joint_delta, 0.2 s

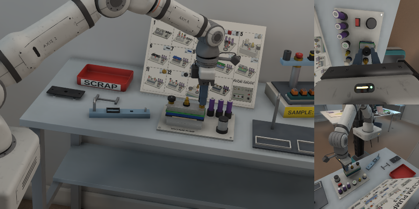R joints 56 53 65 0 61 -150, 446 -572 110, 0 -1 -100, -100 -7 0, 24. Torso joints 480. Base. Camera -1063 -479 863, 89 3 -46, 7 -99 7

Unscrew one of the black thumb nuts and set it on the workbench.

R500489500500511506491
